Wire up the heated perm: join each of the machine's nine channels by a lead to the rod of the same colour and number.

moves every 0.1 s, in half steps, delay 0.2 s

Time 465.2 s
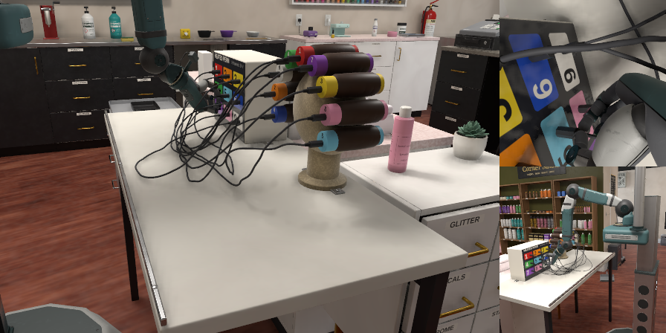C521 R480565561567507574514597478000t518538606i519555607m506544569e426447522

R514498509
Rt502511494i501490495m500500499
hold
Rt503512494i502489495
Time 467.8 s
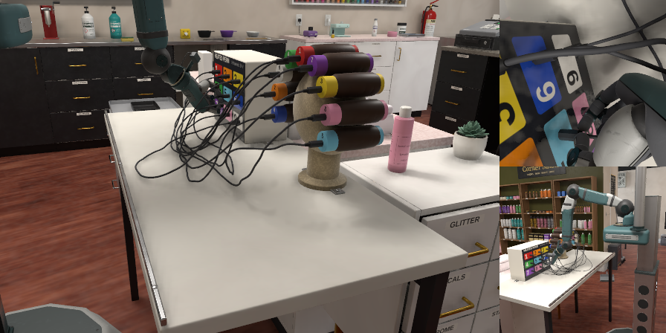C521 R481565561567508574513597478000t516536605i520555606m506545564e427448522

hold
Rt505525485i504479486
hold
R520500514
R516500512
R511500510
R506500507
R502500505t506525483
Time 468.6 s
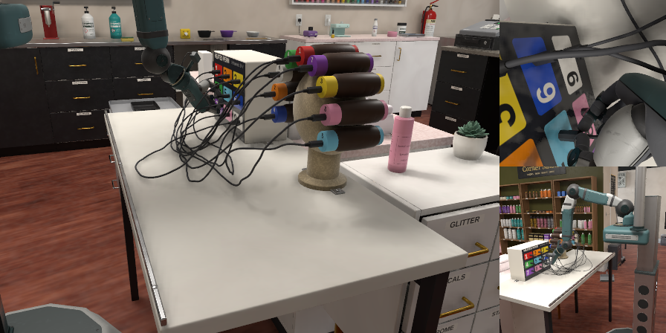C521 R481565561567508574513597478000t516537606i519555607m506545563e427447521

R500500504t505520487i504483488m500500501
Rt503508495i501495495m500499505
Rt502495500i499508500m500501507
R503500504t501491502i498511501m500499509
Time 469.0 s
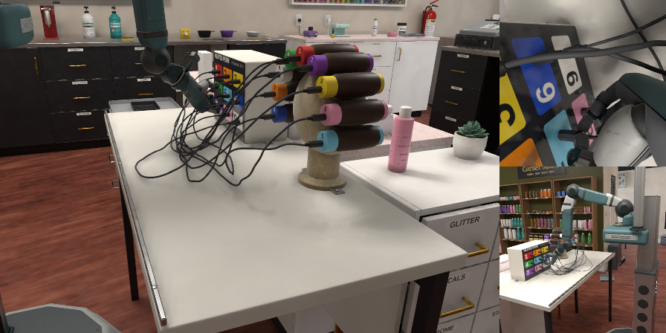C521 R481565561567507574514597478000t516537606i519555607m506544566e426447522

Rt501489503i498512502m500499507
Rt500493501i499506501m500499505
Rt500498499i500501500m500500504
Rt500501499m499501504
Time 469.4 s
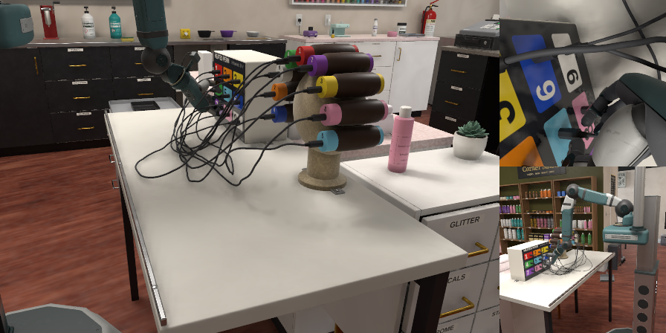C521 R481565561567507574514597478012t517528608i517566608m507543573e426447522

R500500496t500501499
R500500491
R498500486500502500500
R495500482m500501501
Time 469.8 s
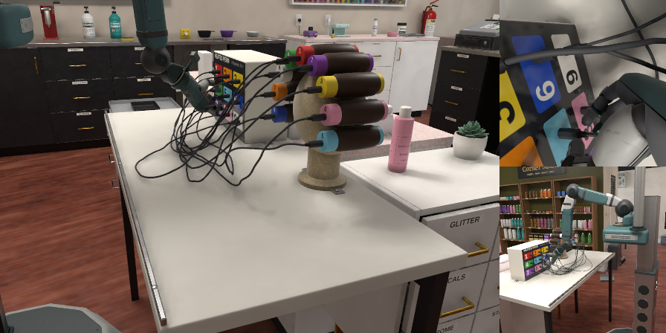C521 R481565560567507574514597478011t517528606i518566608m506543576e426447521

R489496481500502500500m500500499
R486490482
R483484481m500500498
R481478480
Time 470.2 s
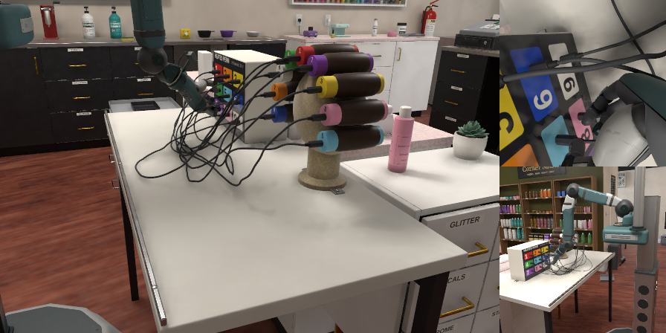C521 R479564557568508573513597478011t517528606i518566608m506544575e426445520

R478476481
R477472483
R476472485
R478474485
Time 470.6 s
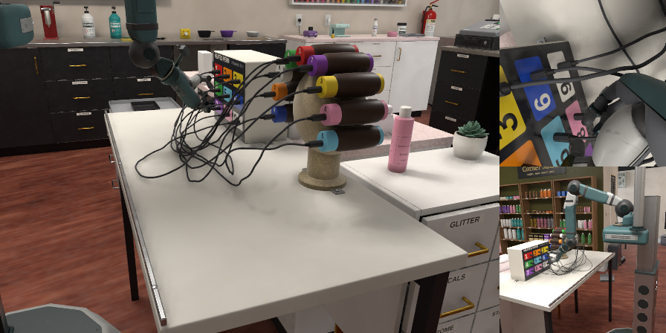C521 R474558553568508573513597477011t517528606i518566608m506544574e425440519

R485484491
hold
R500498500
hold
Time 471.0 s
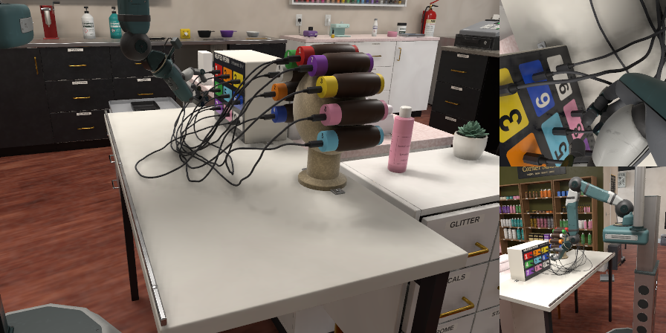C521 R471556551568508573513597478011t517528606i518566608m506544574e423436518

hold
hold
R493486497
R484470492
R474450490
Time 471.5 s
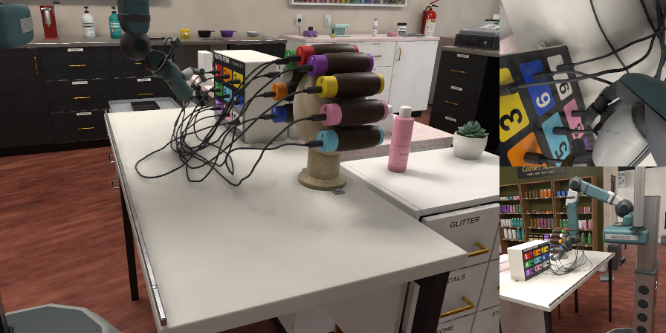C521 R471555551568508573513597478011t517528606i518566608m506544574e423435518

R468438487500498500500
R462432487498496499500
R458434487496494500500t499494500i499506500
R453438487491490500500t498485505i498517506
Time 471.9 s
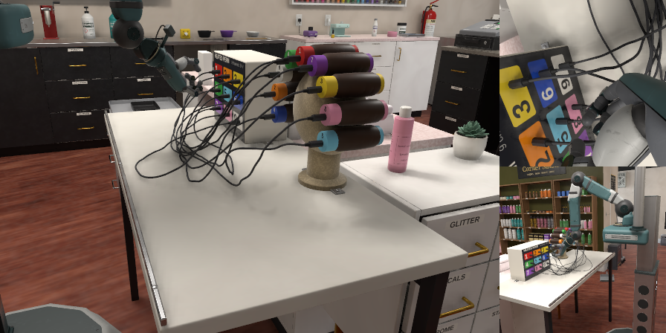C521 R464543548567508574513596477011t517528606i518566608m506544574e416424514

R450442488487486499500t498481513i497525516
R447448491485482499500t499474517i499534514
R449454491482482500500t501472511
R467470495487486500500t502479504
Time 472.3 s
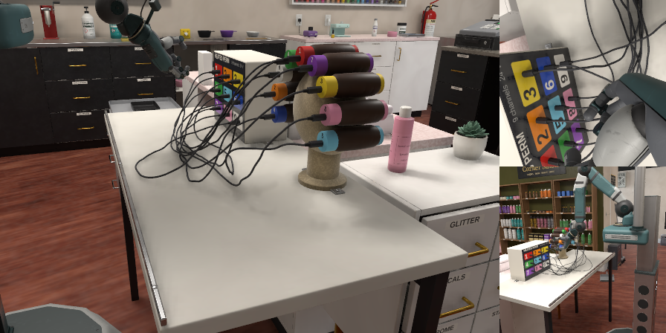C521 R455532546562513578515595472038t516513615i515587620m506544574e405410507

R485488499t499490500
Rt499497499
hold
hold
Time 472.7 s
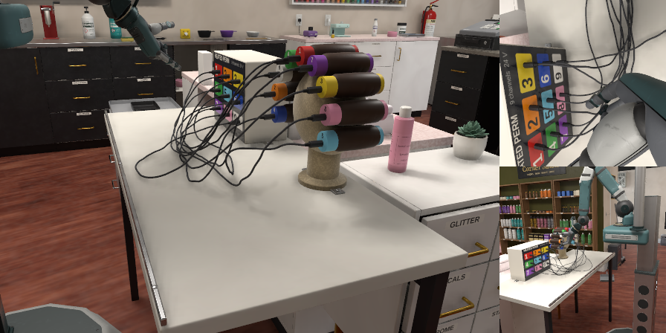C521 R449528545555519581518592466071t516488623i516606623m506544574e399405504

hold
hold
hold
hold
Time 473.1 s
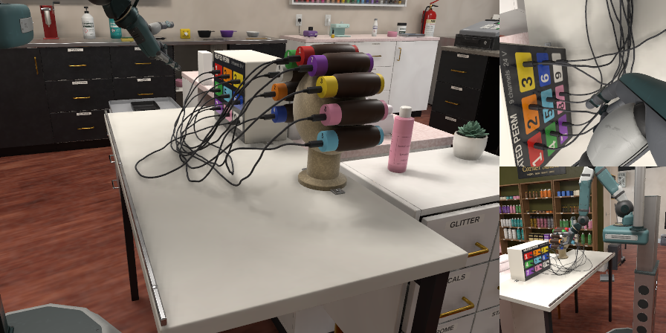C521 R449528546555519581518592466072t516488623i516606623m506544574e399405504

hold
hold
hold
hold
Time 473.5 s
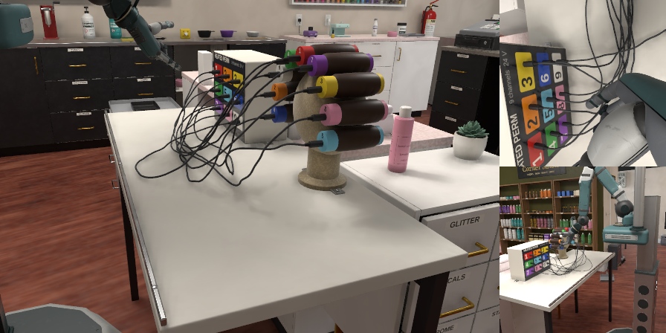C521 R449528546555519581518592466072t516488623i516606623m506544574e399405504

hold
hold
hold
hold
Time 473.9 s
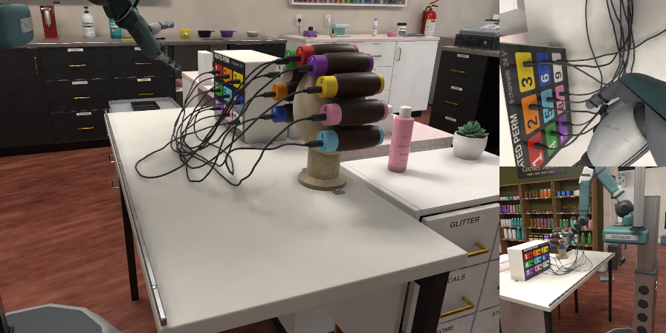C521 R449528546555519581518592466072t516488623i516606623m506544574e399405504

hold
hold
hold
hold
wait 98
done
